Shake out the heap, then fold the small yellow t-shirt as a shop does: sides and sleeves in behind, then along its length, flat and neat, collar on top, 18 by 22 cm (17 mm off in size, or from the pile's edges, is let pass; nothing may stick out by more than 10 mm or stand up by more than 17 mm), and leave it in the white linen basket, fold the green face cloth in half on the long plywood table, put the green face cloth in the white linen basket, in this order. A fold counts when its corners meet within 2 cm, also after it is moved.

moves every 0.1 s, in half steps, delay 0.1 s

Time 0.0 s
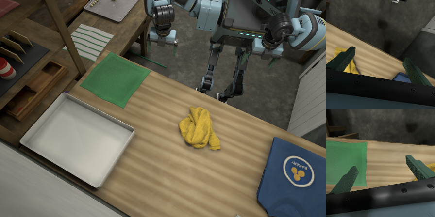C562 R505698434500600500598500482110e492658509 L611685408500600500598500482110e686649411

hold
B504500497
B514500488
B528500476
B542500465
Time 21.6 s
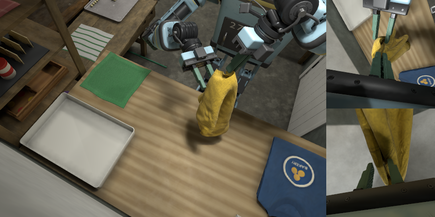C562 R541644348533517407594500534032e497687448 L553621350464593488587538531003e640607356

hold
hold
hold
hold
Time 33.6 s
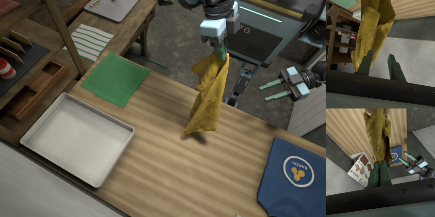C562 R544614355532593479555500583002e510610424 L595659353409534478523500403035e721651362

hold
hold
hold
hold
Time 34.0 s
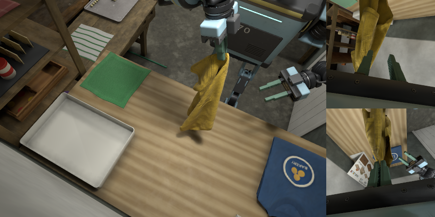C562 R544614355532593479555500583002e510610424 L595659353409534478523500403035e721651362

hold
hold
hold
hold
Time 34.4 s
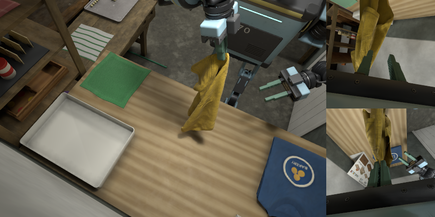C562 R544614355532593479555500583002e510610424 L595659353409534478523500403035e721651362

hold
hold
hold
hold
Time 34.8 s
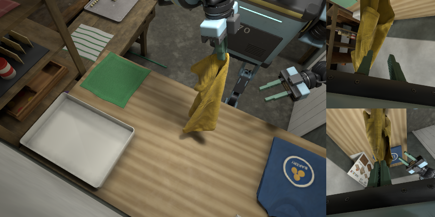C562 R544614355532593479555500583002e510610424 L595659353409534478523500403035e721651362

hold
hold
hold
hold
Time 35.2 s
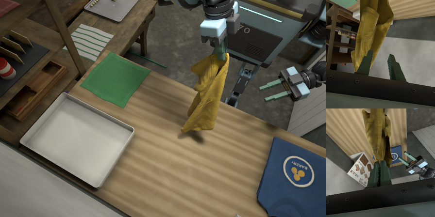C562 R544614355532593479555500583002e510610424 L595659353409534478523500403035e721651362

hold
hold
R496500498500514500500e494492508 L496500496e496494496
R492502496500530500500e487486517 L494500492500498498500
R490500496500536500500e485488521 L492500490500496498500
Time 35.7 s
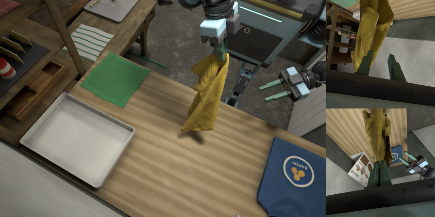C562 R544614354531593478558500581002e509610425 L594659353409534478523500403035e721650362

R490502496500536500500 L490500490500496498500
R492502494500536498500 L488500493
R492500494500534500500 L488498493500496498500
R490500496500536500500 L488500495
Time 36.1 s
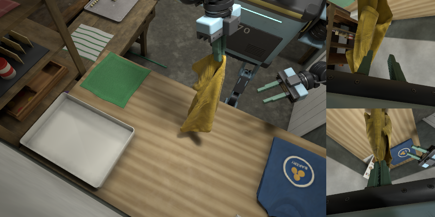C562 R542614353524593471578500563002e507608428 L592659351410535476525500403035e718651359

R490502496498536500500 L488500495502496498500
R490502496498536500500 L486500497
R490502496500534500500 L486500497500498500500
R490502494500534500500 L486500497500496500500
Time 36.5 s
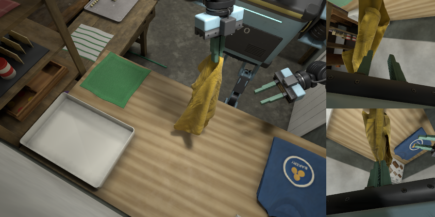C562 R540615353515593465592500540002e505607429 L589659350411537474528500404035e714652357

R490502494500536500500 L486500499500496498500
R492500496500536500500e504486506 L486500499500496498500
R490500496500536500500e504484508 L486500499500494500500
R490500496500536500500 L484500501500494502500
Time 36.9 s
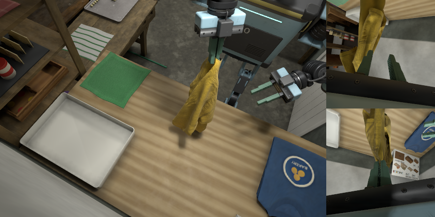C562 R537615351505593463599500514002e506605430 L586659349412538472531500405035e709653354

R490504496500534500500 L480502503500494502500
R492500494498534500500 L478500503500494500500
R492502494498536500500 L478500505500494500500
R490502496500536500500 L478500505498494502500
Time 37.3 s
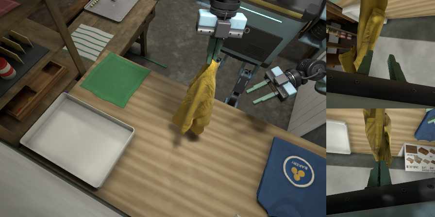C562 R535615351496593463599500488002e507603430 L582659349413537468535500406035e703655351

R490500496500536500500 L476500507498492502500
R490500496500536500500 L474500507500492502500
R490500494500534500500 L472500509500494500500
R490502494500534500500 L472500509500494500500
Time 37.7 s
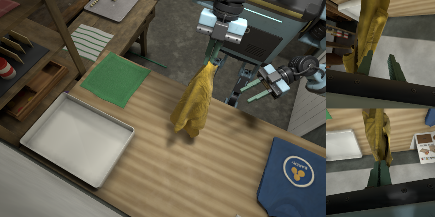C562 R533616350486593465592500462002e510602429 L577659351414536463540500408035e695658349

R490502496498536500500 L470500509500494502500
R490502496498536500500e518488495 L470500509500494502500e454504490
R490502496500536500500e524478497 L470500511500494500500
R492500496500536500500e526478499 L469498513498492500500
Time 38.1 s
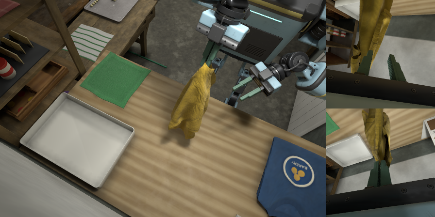C562 R531616349477593470579500439002e514600427 L571659353416535459544500410035e685660346

R492500496500532500500e524486495 L471500513498494502500
R492504496500520500500 L482502507500496502500
L494498502
hold
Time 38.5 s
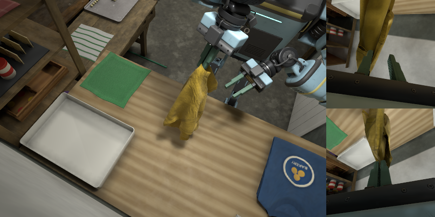C562 R529617348471593476564500423002e518597426 L565659355417534455547500412035e676662345

hold
hold
R500500500
hold
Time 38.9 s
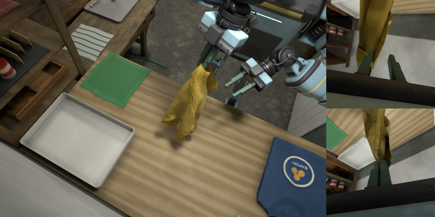C562 R529616348471593476564500423002e518597426 L565659355417534455548500412035e676662345

hold
hold
hold
hold
